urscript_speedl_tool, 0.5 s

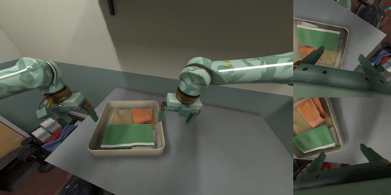R 114 333 252, -12 99 1, 99 12 -5, 110. L -270 332 255, 12 99 1, -99 12 3, 110. Base. Head 0 40. Camera 559, 0 64 77, 100 0 0

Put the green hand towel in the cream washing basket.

speedl(in_tool([-0.047, 0.123, -0.058, 0.00, 0.00, 0.00]), a=5) # right
rq_move(0) # right
speedl(in_tool([0.038, 0.056, -0.050, 0.00, 0.00, 0.00]), a=5) # left
rq_move(0) # left
set_base([0.000, 0.000, 0.000])
set_head([0.00, 0.00])
